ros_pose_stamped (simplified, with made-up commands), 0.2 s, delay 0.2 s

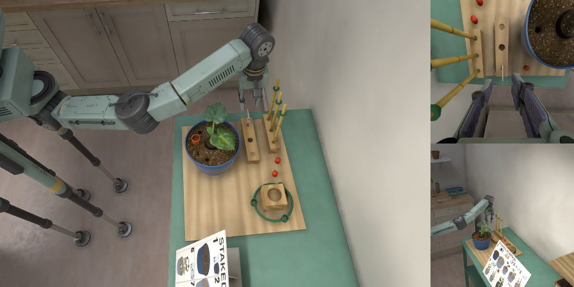R 863 -120 170, -1 0 -100, -99 16 0, 37. Base. Camera 637 -648 881, 9 49 -87, 97 -25 -4
pose: {position: {x: 0.8632, y: -0.1200, z: 0.1699}, orientation: {x: 0.647, y: -0.762, z: -0.001, w: 0.002}}
gripper: {position: 0.0371}
base: {forward: 0.0000, left: 0.0000, turn_left: 0.000}

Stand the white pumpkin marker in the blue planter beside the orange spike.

pose: {position: {x: 0.8627, y: -0.1196, z: 0.1396}, orientation: {x: 0.651, y: -0.759, z: -0.001, w: 0.002}}
gripper: {position: 0.0221}
base: {forward: 0.0002, left: 0.0000, turn_left: 0.000}
